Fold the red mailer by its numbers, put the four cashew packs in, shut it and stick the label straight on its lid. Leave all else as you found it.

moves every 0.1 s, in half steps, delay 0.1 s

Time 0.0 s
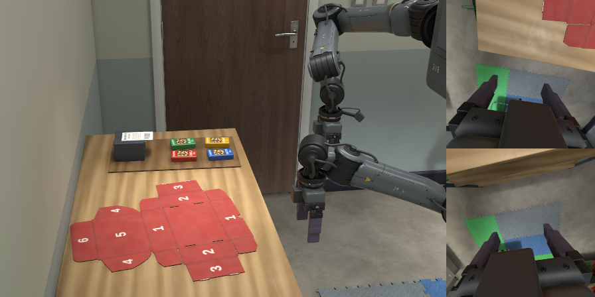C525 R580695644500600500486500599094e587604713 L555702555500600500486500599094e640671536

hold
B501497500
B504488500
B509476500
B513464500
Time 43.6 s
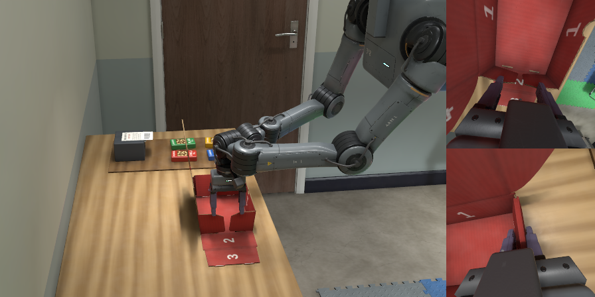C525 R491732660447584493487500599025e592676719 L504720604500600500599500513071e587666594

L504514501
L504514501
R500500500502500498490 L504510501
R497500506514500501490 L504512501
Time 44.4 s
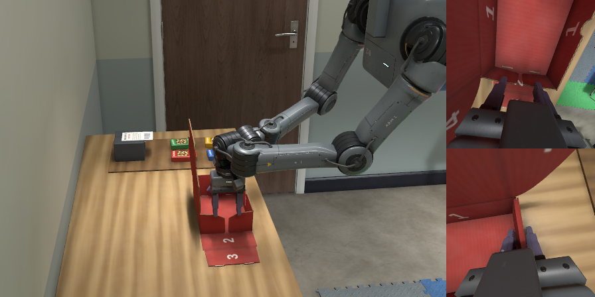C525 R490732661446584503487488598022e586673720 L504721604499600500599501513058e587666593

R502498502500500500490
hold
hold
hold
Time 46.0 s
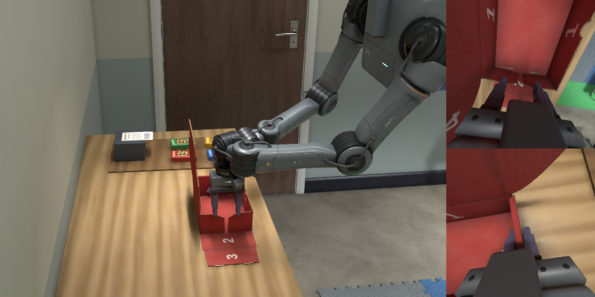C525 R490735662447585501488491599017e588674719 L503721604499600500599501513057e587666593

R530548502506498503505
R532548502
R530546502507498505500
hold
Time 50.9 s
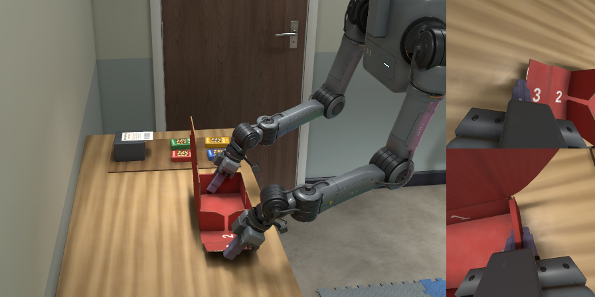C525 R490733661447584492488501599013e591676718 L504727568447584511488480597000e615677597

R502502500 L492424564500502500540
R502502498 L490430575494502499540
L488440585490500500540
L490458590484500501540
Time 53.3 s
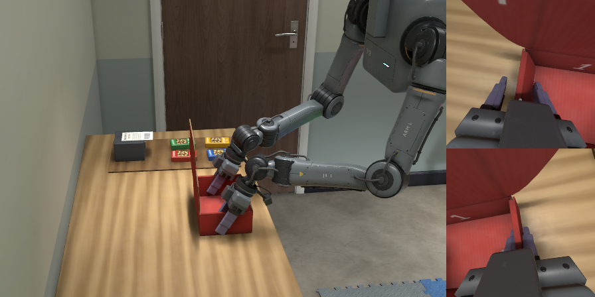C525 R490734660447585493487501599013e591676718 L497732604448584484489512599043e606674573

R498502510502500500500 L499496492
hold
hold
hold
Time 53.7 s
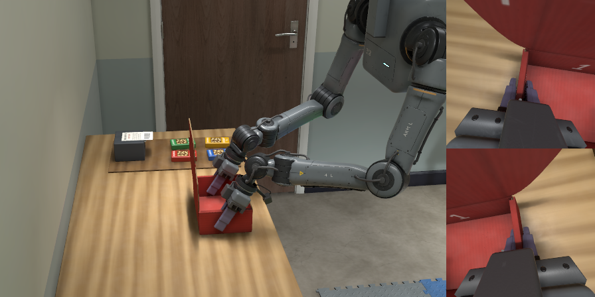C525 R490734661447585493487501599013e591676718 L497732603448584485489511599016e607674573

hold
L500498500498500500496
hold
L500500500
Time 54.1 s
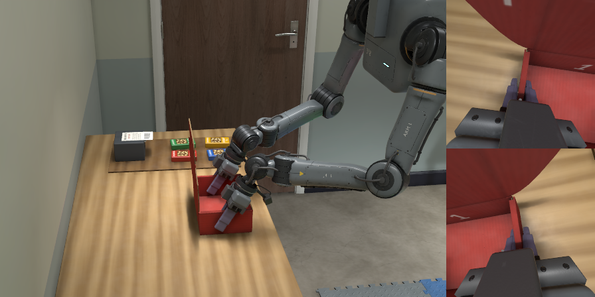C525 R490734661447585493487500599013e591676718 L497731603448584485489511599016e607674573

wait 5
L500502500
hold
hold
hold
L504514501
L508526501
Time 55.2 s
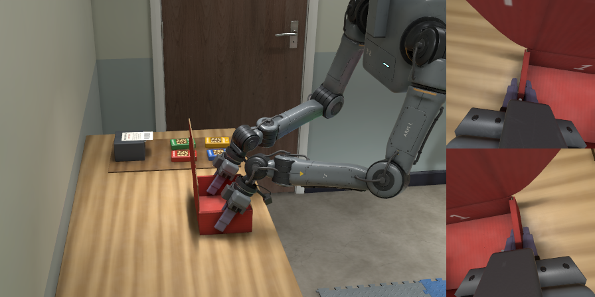C525 R490734661447585493487500599013e591675718 L497733603448584485489510599017e607674574

L512530502
R500500500500500500510 L518536503
L522538504494500497500
L526542505
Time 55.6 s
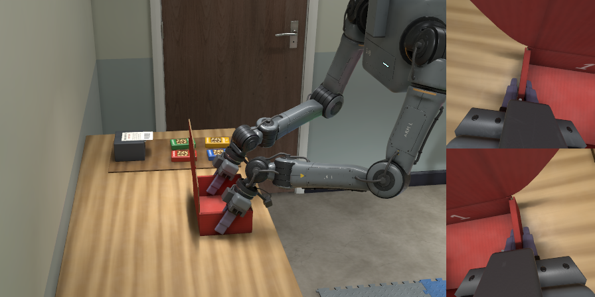C525 R490734661447585493487500599013e591675718 L498734603448584485488510599018e608674574

R500498500 L528544505
R502496502 L528546505
R511494504 L529546505
R521484506 L530548503493502503510
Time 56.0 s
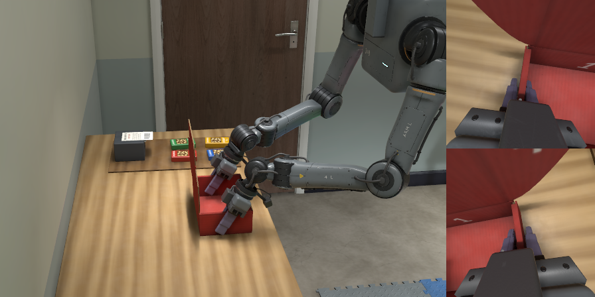C525 R488732660447584493487500599023e591675718 L498735603449585486488509599017e608674575

R535456509500502498500 L530548503493502503505
R548432513501504494500 L529550505
R553426520501504492500
R553430532501504494540
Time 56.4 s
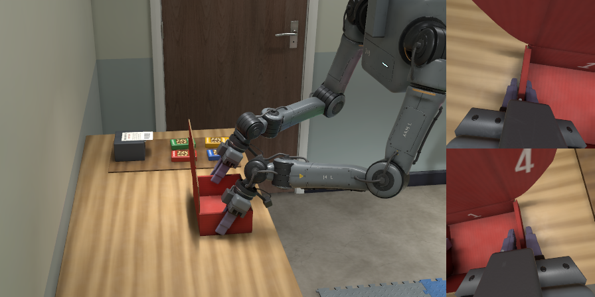C525 R495719662449586494489500599023e595676723 L498735603450585486488510599022e608675575

R553452557501504494540 L529546505
R549476578501506492540 L528542505
R541500589501506492540 L519530506501500508500
R532518591501504492540 L509516506508500512500
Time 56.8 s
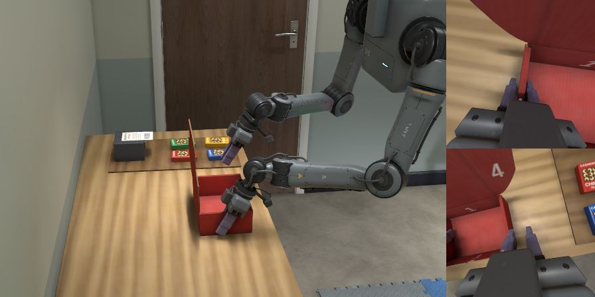C525 R504712677453588496493500600038e607677727 L498735604452587487489509599022e608675576

R528528591501504492540 L501504504512500512500
R522528588501504494532 L494496501512500512478
R517526584501506496500 L494494499
R513524574501506496500
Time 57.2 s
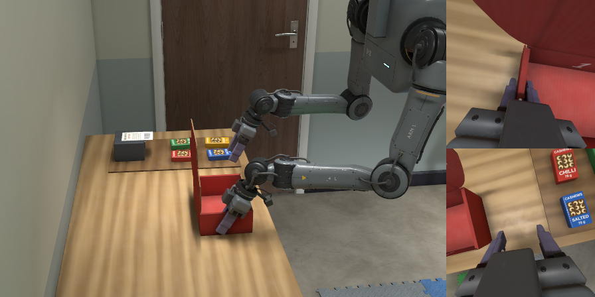C525 R509718696457590498496500600081e619679721 L498734605448585494489500599022e611676577

R508514544 L496500497
hold
R500502502
hold
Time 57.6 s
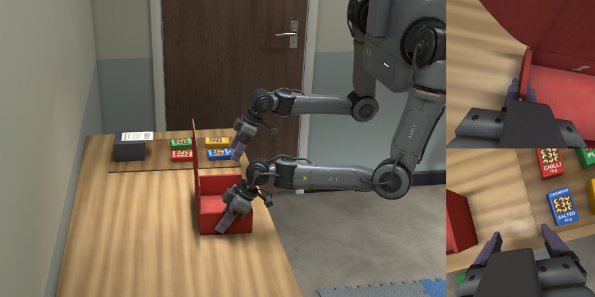C525 R510719702458591499498500600085e622679718 L498734604447584494489500599013e611676576

hold
hold
L498502498500498500500 B499497502
B499487506
B498473512
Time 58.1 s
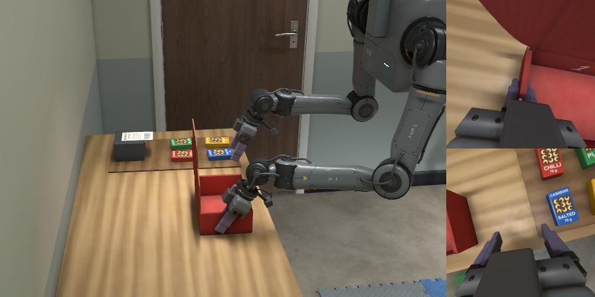C525 R510720702458591499497500600085e621679721 L498734604447584493488500599013e611676579

B497459518
B496449523
B496443526
R500500500 B496441527
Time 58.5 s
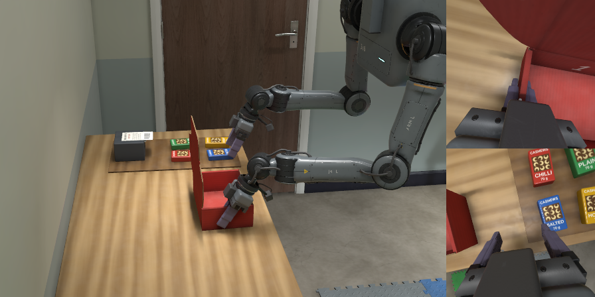C525 R505720714458591497491500600085e615679741 L499734615447584490482500598013e615676598

B497444525
B497451522
B497461518
B498473513
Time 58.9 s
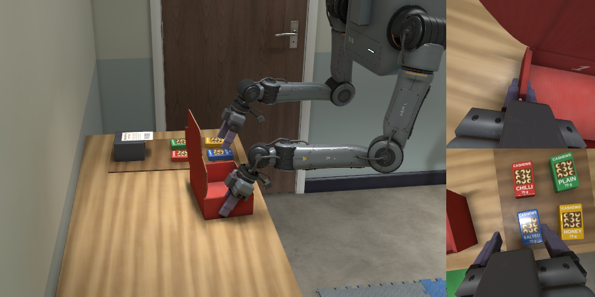C525 R498719728458591493484500599085e606679761 L500734630448585486475500597013e616676619

B499487506
hold
hold
hold
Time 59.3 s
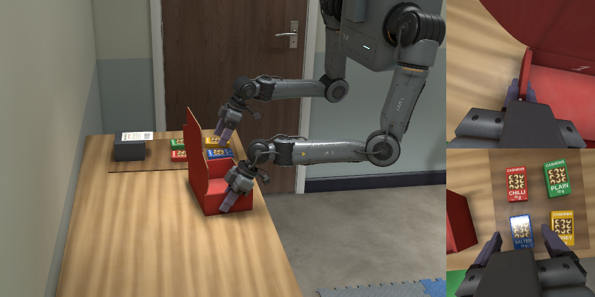C525 R497720731458591492482500598085e605679764 L500734632448584485473500596013e616676622

hold
hold
hold
R500536502 L500500500500500500510
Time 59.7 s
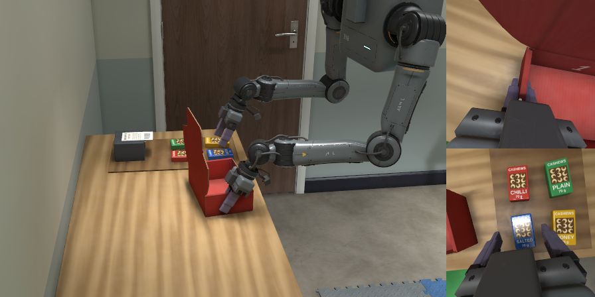C525 R497720731458591493482500598085e605679764 L500734632448584485473500596013e616676622

R500568502500502500487
R502570502 L504492501
R500552502500502500471 L509480504500502500500
R500530500 L519452506500510500500
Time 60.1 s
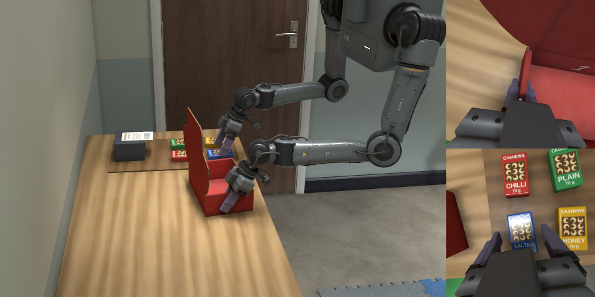C525 R497732731459591493483500599084e604678767 L501733632448584485473500596021e618676622

R500502498 L529426507500518500500
R501454492 L532414504500524502500
R500420490500498500497 L527420499502522502500
R499438494 L513450498502512502500e515502505
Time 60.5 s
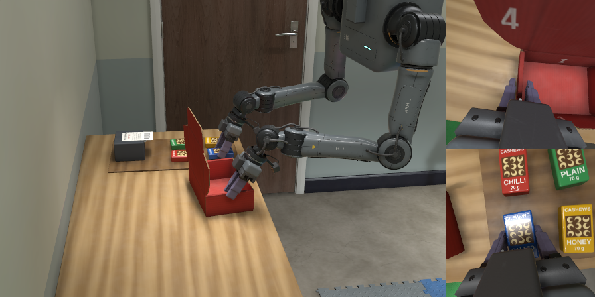C525 R497728730458591493484500599058e605679766 L507717633446584493487500599023e627678623

R498478498 L502484500500504500500e497494473
Le491492462
R500500498 L498498498500500500540e490492466
R500474476 L496472487500508502540e494500501
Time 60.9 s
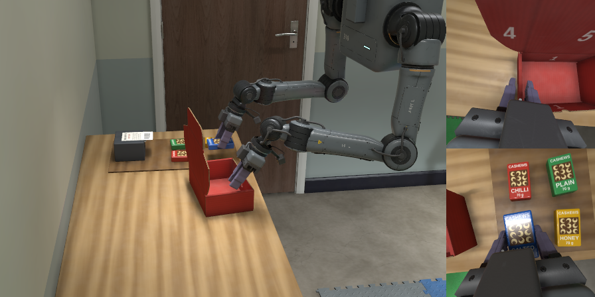C525 R497722729459591493483500599058e604679766 L508712633446584495491500600023e625676616

R500446443500498500500 L494440468500518502540e489510551
R499446416500496500500 L483432450502522502540e465508581
R502468401500496500500 L473442436501522504540e436498582
R504486393500496500500 L466454433499522504532
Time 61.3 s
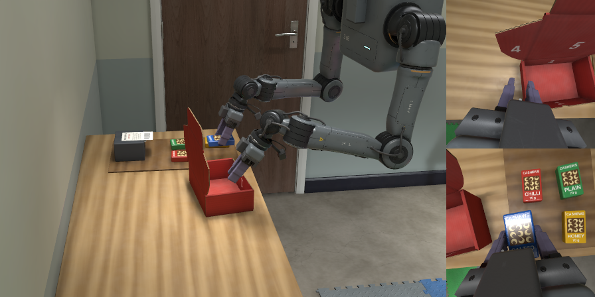C525 R498713715459591492481500598058e593678768 L505700625443582502503499600042e618677630

R504496393500494500500 L465462437499522504500e410476526
R502498391 L477474457500514502500
R502500389498496500500 L493490482
R506502391498494500500
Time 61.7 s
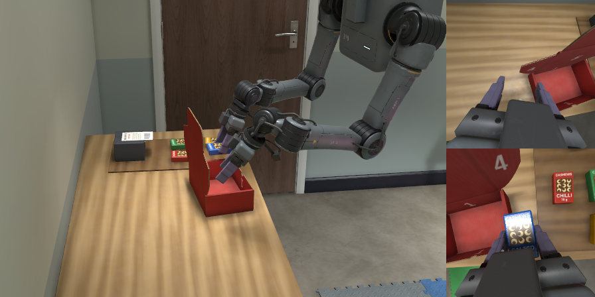C525 R498712691459591491478499598058e578676762 L499693613442581509516500599066e604673634

R508502392498494500500 L502502502500500500500
R504500391500496500500
R504500393500496500500
R503500395
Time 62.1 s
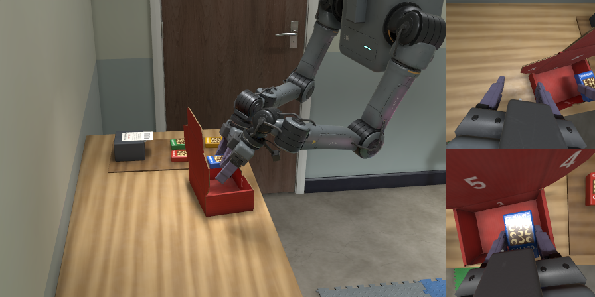C525 R499713667459591490475499597058e568673747 L500693614442581509516500599066e604673634

R504500401498498500500
R502498433
R502498476500498500500
hold
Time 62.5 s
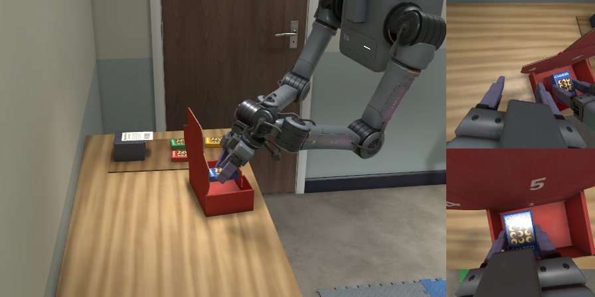C525 R499713650459591489474500596058e564669736 L500693613442581509516500599066e605673634

hold
hold
hold
hold
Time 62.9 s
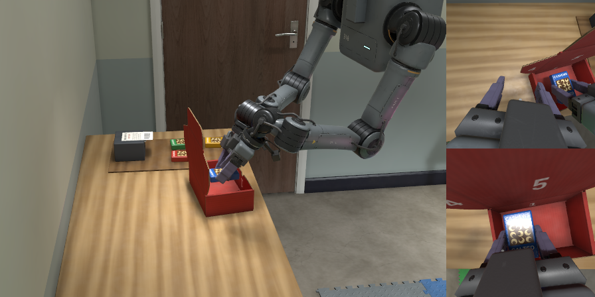C525 R500713650459591489473500596058e564669736 L500693614442581509516500599066e605673634

L498500498
hold
hold
R500500500
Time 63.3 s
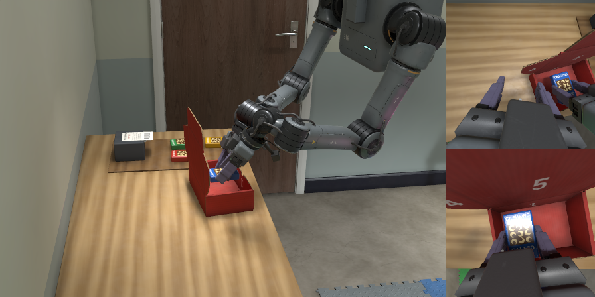C525 R500713650459591489473500596058e564669736 L499693613442581509516500599066e604673634

hold
R500514500
R500548500
R502574500
R504578501
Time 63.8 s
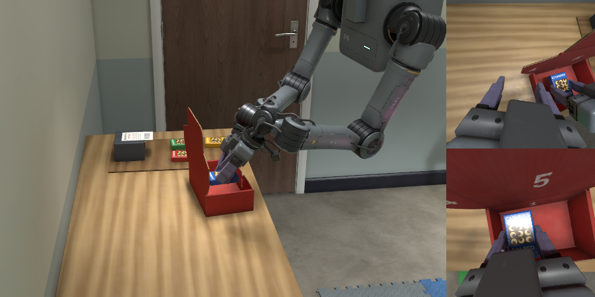C525 R499720650459591489473500596058e566670735 L499693613442581509516500599066e604673634

R504570501
R502556500
R502538500500500500511
R500516500
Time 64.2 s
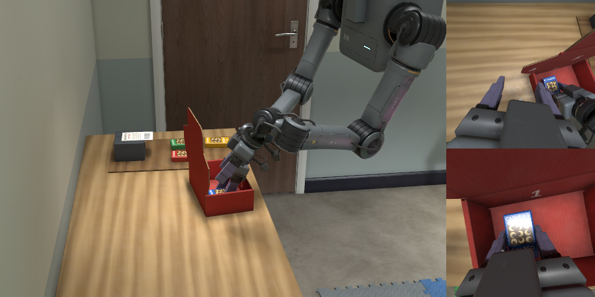C525 R500734650459591489473500596058e568670733 L499693613442581509516500599066e604673634

R500504500
hold
hold
hold
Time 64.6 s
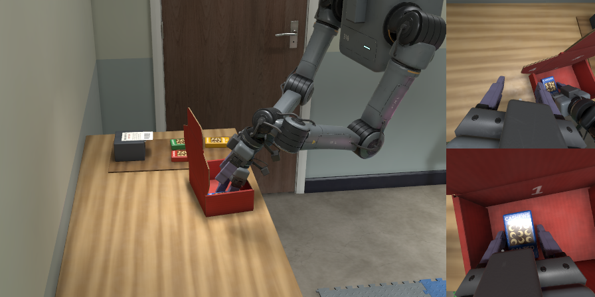C525 R500735650459591489473500596069e568670733 L499693613442581509516500599066e604673634

R500480500
R502438500
R503404507
R499396518500502500500
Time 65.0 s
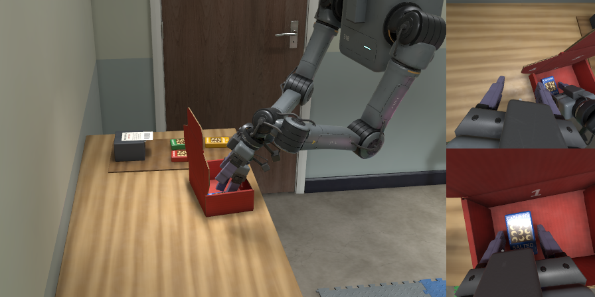C525 R501726650459591489473500596069e567670736 L499693613442581510516500599066e604673634

R489414539500506500516
R475448569500506500500
R464480593500506500500
R461500603500508500500
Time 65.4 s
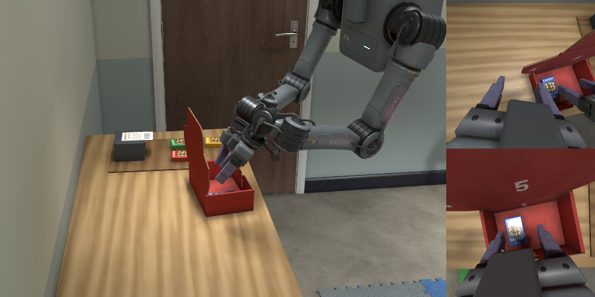C525 R497711662459591489476500597069e567672746 L499693613442581509516500599066e604673634

R461506603500508500500
R461506603500506500500
R459506602502506500500
R459508600502508500500
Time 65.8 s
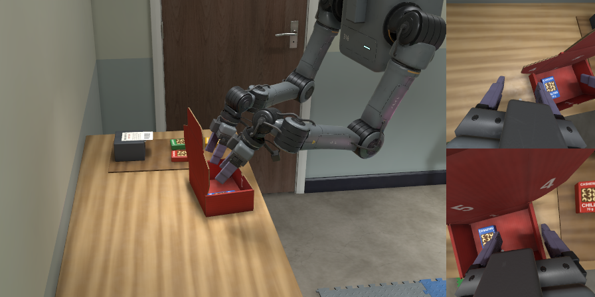C525 R488711685459591491481501598085e573675755 L499693613442581510516500599066e604673634

R457508600500508500500
R457510600500506500500
R454514597500506500500
R444520591500508500500
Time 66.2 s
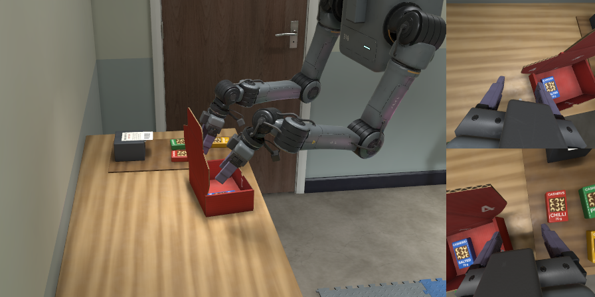C525 R479714707458591494486501599085e578676757 L499693613442581510516500599066e604673634

R440524582502508500500
R439526576502506502500
R448522564500504502500e475492505
R474512532e483494505
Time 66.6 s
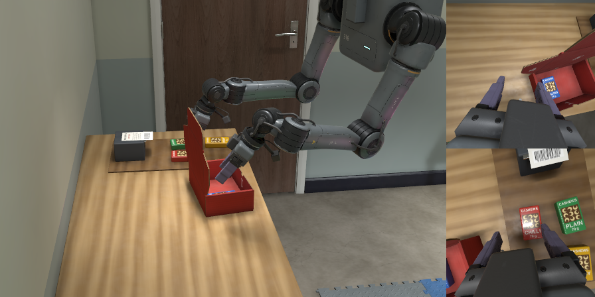C525 R466719725458591496491500600085e574675757 L499693613442581509516500599066e604673634

hold
hold
hold
R500534502502502500500
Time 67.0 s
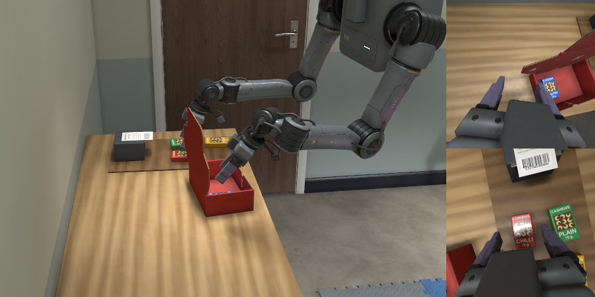C525 R464720727458591496491501600085e573675757 L499693613442581509516500599066e604673634

R500566502502502500487
R500568500
R500552500
R500528500
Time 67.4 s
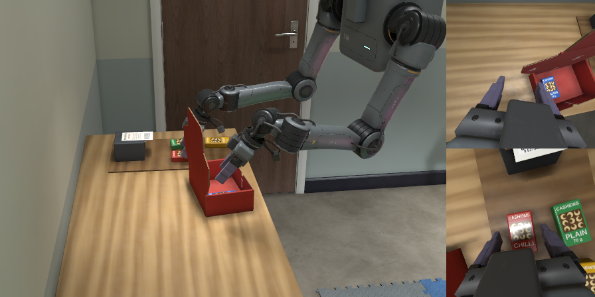C525 R464732727458591497492500600084e572675758 L500694613442581509516500599066e604673634

R500510500
hold
R500500500500500500484
hold
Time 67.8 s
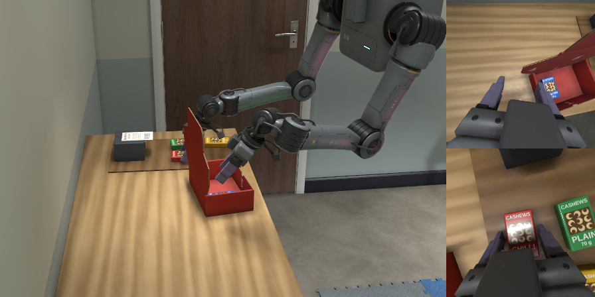C525 R464735727458591497492500600065e572675758 L499693613442581509516500599066e604673634

hold
hold
R502492498500500500497
R507456495500498500500
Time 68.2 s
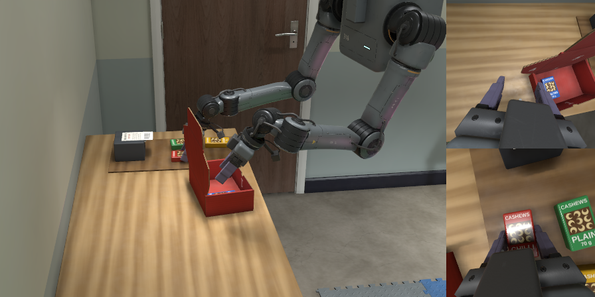C525 R464734727458590497492500600058e573675758 L499693613442581509516500599066e604673634

R515420486500496500500
R531416473500494498500
R550430458500492498500
R562452442500492500500
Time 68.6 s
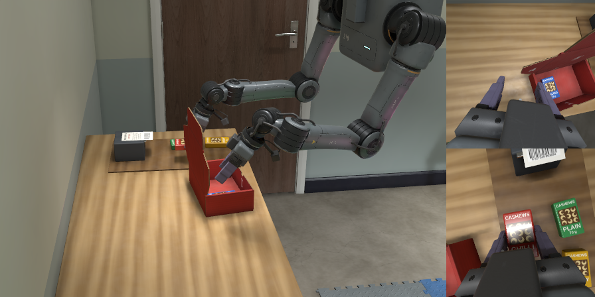C525 R471717722458591495488500599058e578676758 L499693613442581510516500599066e604673634

R566470431500492500500 L502500500
R559482421500492500500
R549488411498490500500
R540494406498490500500
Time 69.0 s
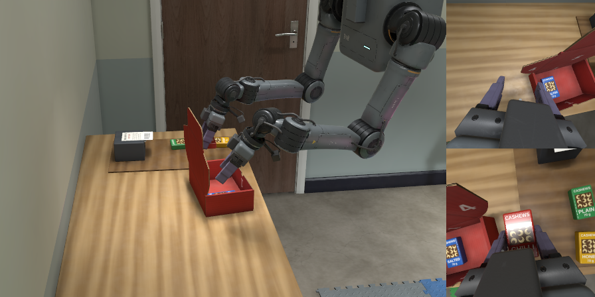C525 R484713705458591492481500598058e580677760 L500693614442581510516500599066e604673634

R532500402500492500500
R528502403500492500500
R528502403500492500500
R528502403500494500500
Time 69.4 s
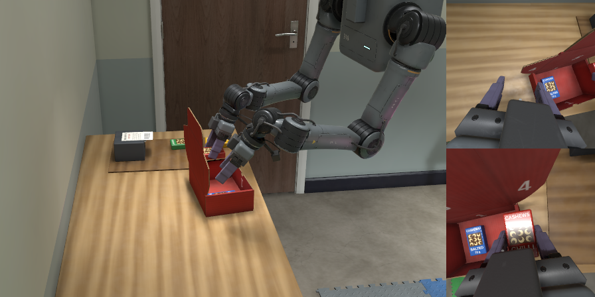C525 R491713683459591490475499597058e574675755 L499693614442581509516500599066e604673634

R524502413500496500500
R516500448
R505498485498498500500
R500500502
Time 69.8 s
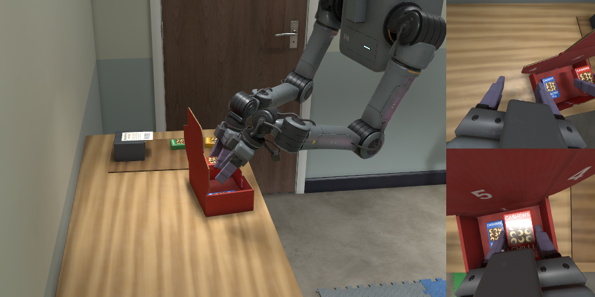C525 R494713671459591489474500596058e570673750 L500693613442581509516500599066e604673634

hold
R500506500
R500536500
R500568502
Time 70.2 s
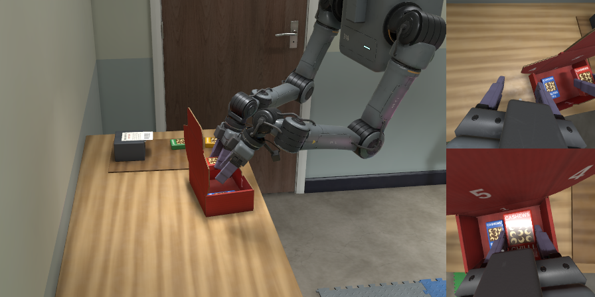C525 R494716671459591489473500596058e570674750 L499693613442581509516500599066e604673634

R502578500
R502572498
R502558500
R500544502500500500511
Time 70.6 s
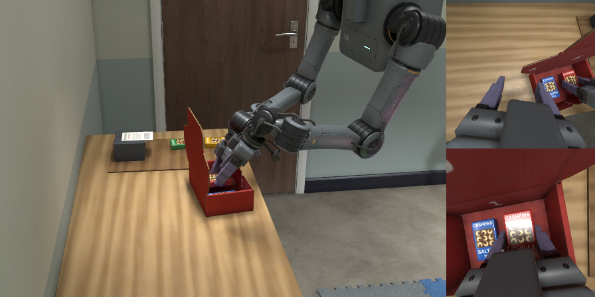C525 R494732671459591489473500596058e572674748 L500693613442581509516500599066e604673634

R500524502
hold
hold
R500500500
